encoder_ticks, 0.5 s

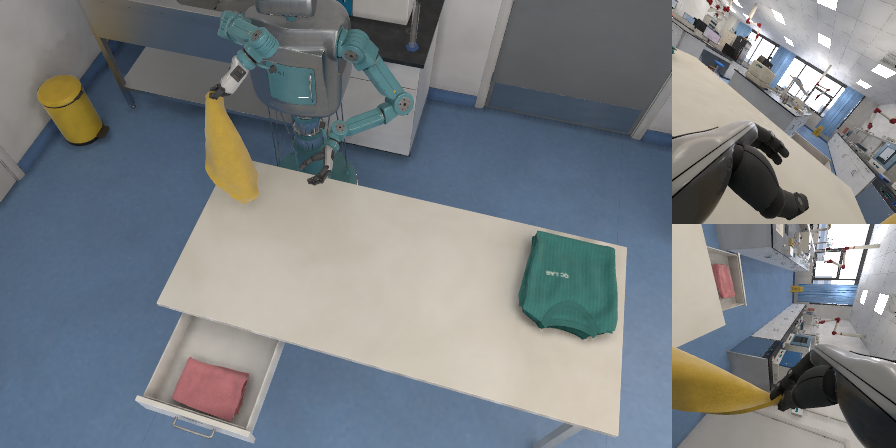R joints 137 -18 -104 30 69 -107 13, 544 -77 1414, 0 -77 -64, 100 -2 3, 0, tips 5 46 124, 21 46 124, 11 57 128. L joints 1 41 -36 124 138 41 -24, 468 162 971, 68 -70 -21, -72 -69 0, 55, tips 15 -12 124, 21 -82 125, 4 -82 125. Torso joints 348. Base. Camera 1640 665 2678, -49 -17 -85, -27 96 -3
3612,1840,870,2386,2838,835,2196,0,5,46,124,21,46,124,11,57,128,2060,2514,1639,3463,3615,2515,1777,55,15,-12,124,21,-82,125,4,-82,125,348,0,0,2048

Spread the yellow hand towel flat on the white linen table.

3619,1924,899,2615,2753,796,2403,0,19,83,105,18,25,113,5,39,118,2060,2515,1639,3463,3614,2515,1778,55,15,-12,124,21,-82,125,4,-82,125,348,0,0,2048
